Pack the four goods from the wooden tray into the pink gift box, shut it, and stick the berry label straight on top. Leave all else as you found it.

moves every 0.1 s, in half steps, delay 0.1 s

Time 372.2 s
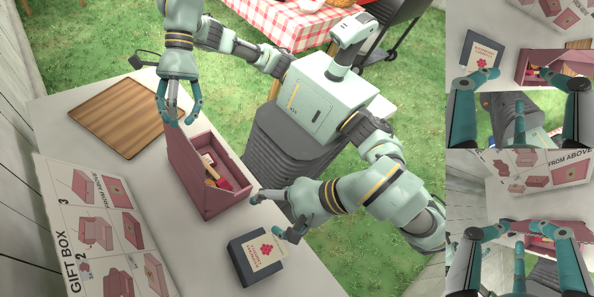C554 R485604343500578438506562578038t500473646i523513646m477513646e498600434 L542624301457588520412454514076t500546646i539477646m460477646e623614291

R502514492
hold
hold
Rt500504500i496498500m504498500
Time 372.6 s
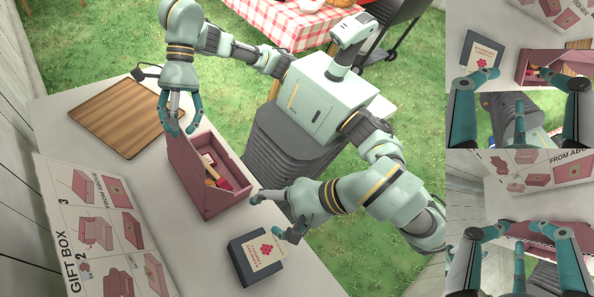C554 R486608340500578438506562578038t500473646i523513646m477513646e497603433 L542624300457588520412454514076t500546646i539477646m460477646e623614291

hold
Rt500504500i496498500
Rt500504500i496498500m504498500
Rt500504500i496498500m504498500
Rt500504500i496497500
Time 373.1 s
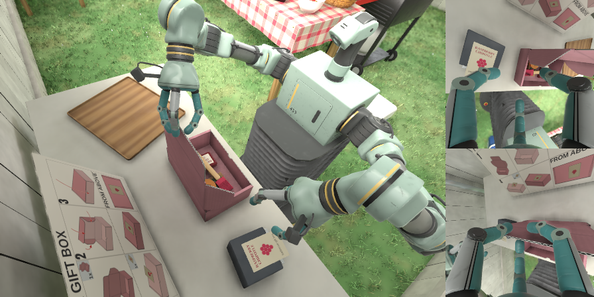C554 R486608340500578438506562578029t500478646i519511647m481511646e497603433 L542624300457588520412454514076t500546646i539477646m460477646e623614291

Rt500504500i496497500m504498500
Rt500504500i496497500m504498500
Rt500504500i496498500m504498500
Rt500504500i495498500m504497500
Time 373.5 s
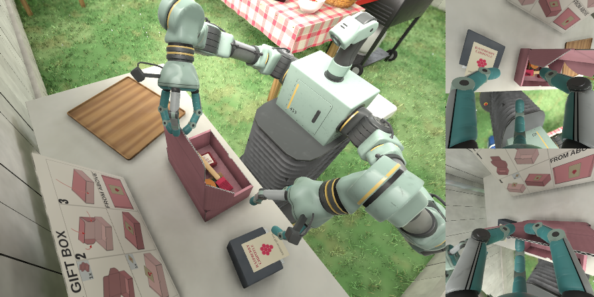C554 R486608340500578438506562578017t500484646i514508647m485509646e497603433 L542624300457588520412454514076t500546646i539477646m460477646e623614291

Rt500504500i495498500m504497500
Rt500504500i495497500m504497500
Rt500504500i495497500m504497500
Rt500504501i495497500m500500499
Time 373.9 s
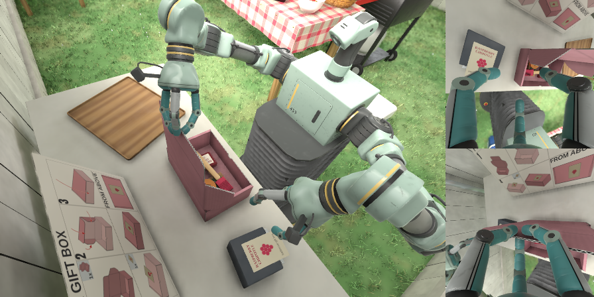C554 R486608340500578438506562578009t500488646i510506647m488507647e497603433 L542624300457588520412454514076t500546646i539477646m460477646e623614291

Rt500505500i494497499m500500499
Rt500506500
Rt500502499i496498498m504498499
Rt500507495i490494493m512493494
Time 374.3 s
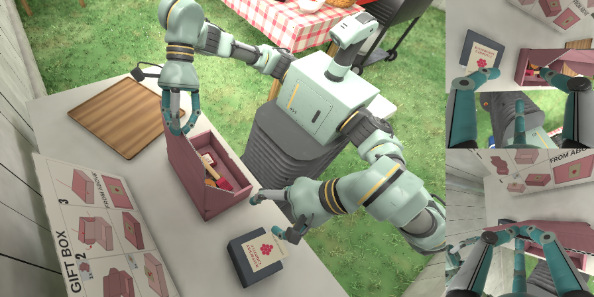C554 R486608340500578438506562578004t500492648i507504648m487507647e497603433 L542624300457588520412454514076t500546646i539477646m460477646e623614291

Rt500512492i483490488m519489490
Rt500515491i481489486m521488487
hold
hold
hold
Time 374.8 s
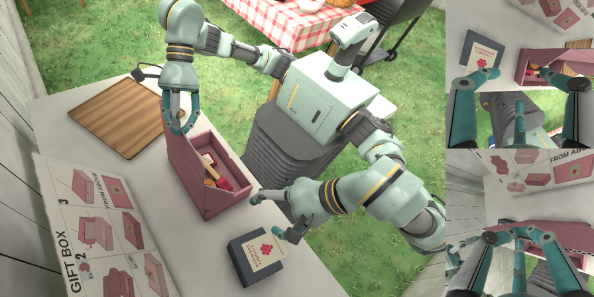C554 R486608340500578438506562578000t500493646i505503646m490506646e497603433 L542624300457588520412454514076t500546646i539477646m460477646e623614291

hold
R500496502
hold
hold
R500496504
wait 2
R512498510494492512500e488520510
R522500518488482522500
R528504522482476530500
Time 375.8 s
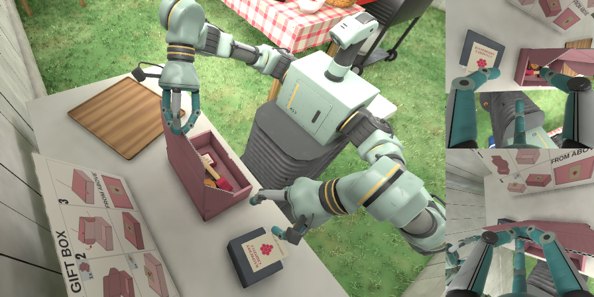C554 R487608341499577437501563577000t500493646i505503646m490506646e497603433 L542624300457588520412454514076t500546646i539477646m460477646e623614291

R526510522482474532500
R526516520484474532500
R524522518486474532500
R520528516486476532500
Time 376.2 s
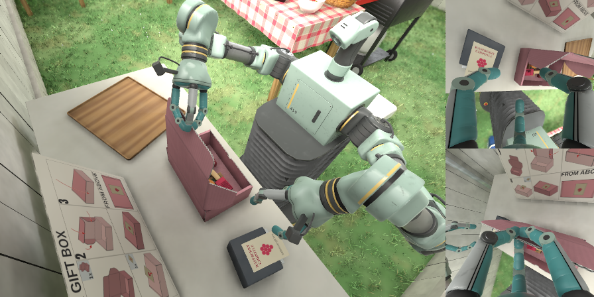C554 R492609344495569428476569568000t500493646i504503646m489504646e491610441 L542623301457588519412454514076t500546646i539477646m460477646e624614291

R516536512486478534500
R512540510486480534500m520492488
R510544508486480536500
R508544506486482536500
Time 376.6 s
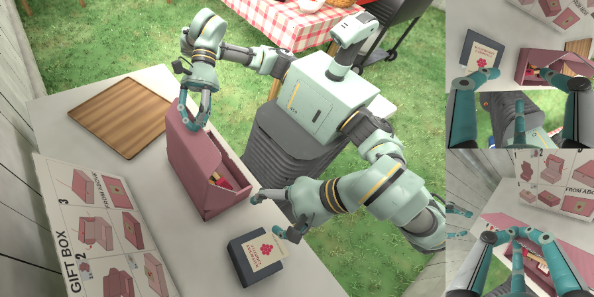C554 R495612347491559420452568556000t500492646i504502646m489501645e488617448 L542623301457588519412454514076t500546646i539477646m460477646e623614291

R506544504486482536500
R506542504488484536500
R506540504488484536500
R504540504490484538500
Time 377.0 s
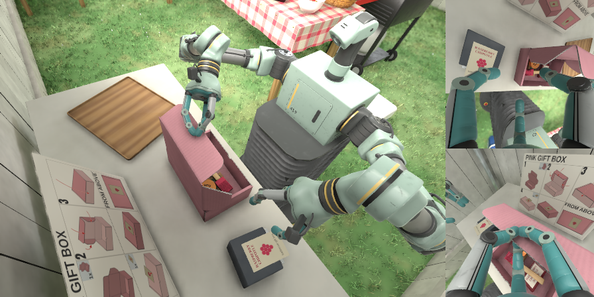C554 R496618347487549414432559543000t500492646i505501646m489502646e485626454 L542624301457588520412454514076t500546646i539477646m460477646e623614291

R504540502490484538500
R502540502492484538500
R500540500492486538500
R498538498492486538500
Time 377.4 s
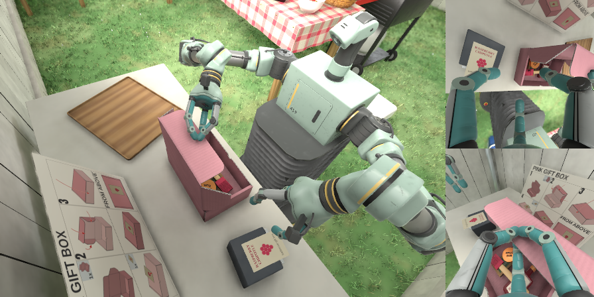C554 R497623348485538409415543532001t500492646i505501646m488502647e484633459 L542623301457588519412454514076t500546646i539477646m460477646e623614291

R496538498494486540500
R496536498494486540500
R494534496496488538500t500514492m521492487
R496526498498492526500t500509494i488495491m517494490
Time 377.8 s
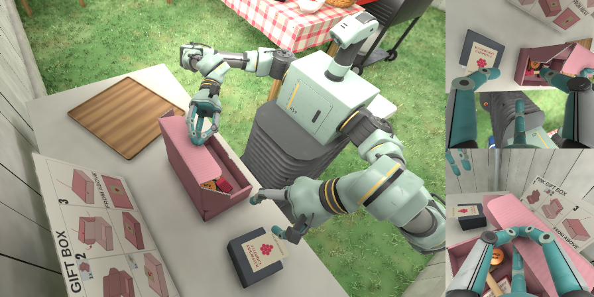C554 R497628347484528405405521522002t500493646i505502646m487502647e483640462 L542623301457588519412454514076t500546646i539477646m460477646e623614291

R496518498t500499498i499501497m507500495
Rt500492501i507506501m500504499
Rt500492501i508507501m500504499
Rt500492502i509507503m500505500
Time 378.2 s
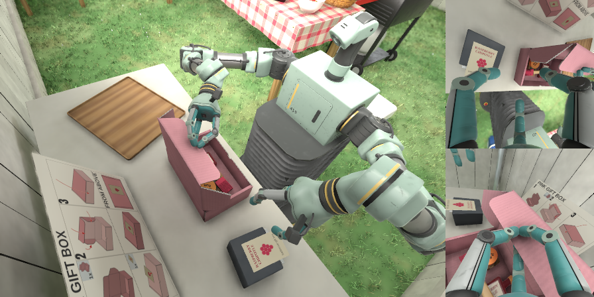C554 R496630347484525404403513519007t500489645i509503645m486505647e483643464 L542624300457588520412454514076t500546646i539477646m460477646e623614291

Rt500494501i507506502
Rt500495501i504503501m500502500
Ri499500500
Rm500499500
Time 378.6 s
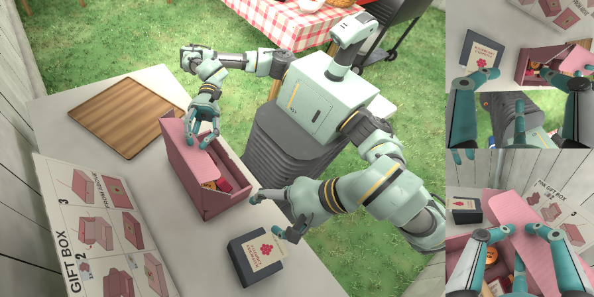C554 R496630347484526405403513519019t500482647i517509647m486509647e483642464 L542623301457588519412454514076t500546646i539477646m460477646e623614291

Rt500503499i495497498m503497498
Rt500507497i491495495m507495496
Rt500510495i488494493m511494494
Rt500509496i490495495m508495496
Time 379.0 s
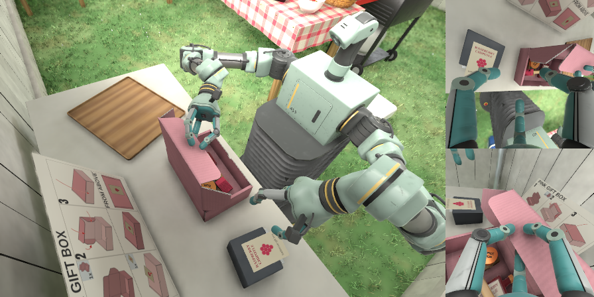C554 R496630347484526405403513519013t500483646i513506645m489506645e483642464 L542623301457588519412454514076t500546646i539477646m460477646e623614291

R500502504m507496496
R510498516t500503499i497501499m504497498 L496498498498506502500
R522492534t500497501i504505502m497501500 L490498494496514504500
R532480558502502496500t500490502i511509504m491505502 L482496492492522506500
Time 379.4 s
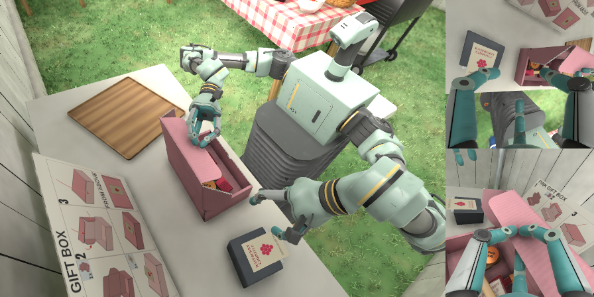C554 R498630348485526405403513519008t500486645i509502643m489506645e483642464 L541624300457588520413453516076t500546646i539477646m460477646e623614291

R534468580506504494500t500489502i512510504m490506501 L476496490490526506500
R520454600512508486500t500491501 L474496488488528508500
R498444608520510476500t500495500 L476498486490530508500
R472446606526514466500t500493500i507504500m493504500 L476498486490530508500
